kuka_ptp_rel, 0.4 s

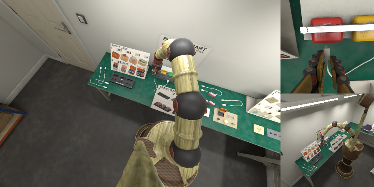R joints -25 51 21 76 0 33 24, 637 278 130, 0 0 -100, 1 -100 0, 11. Torso joints 428. Base. Camera 33 216 1093, 33 12 -93, 35 -94 0

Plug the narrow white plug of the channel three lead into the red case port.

PTP_REL {A1 0.20, A2 -0.19, A3 0.06, A4 0.17, A5 0.01, A6 -0.04, A7 -0.21}
GRIP(0.0)
